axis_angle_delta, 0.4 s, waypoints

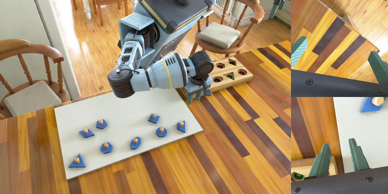R 447 -305 96, 0 0 -100, -34 -94 0, 33. L 463 400 245, 0 0 -100, 0 100 0, 110. Base. Camera 748 -935 853, -46 49 -74, 73 68 0

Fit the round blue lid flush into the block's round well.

right position: -2.1 -16.0 -0.8; rotation: -0.97 0.14 -0.19 0.2
left position: 0.0 0.0 0.0
base: 0.0 0.0 0.0
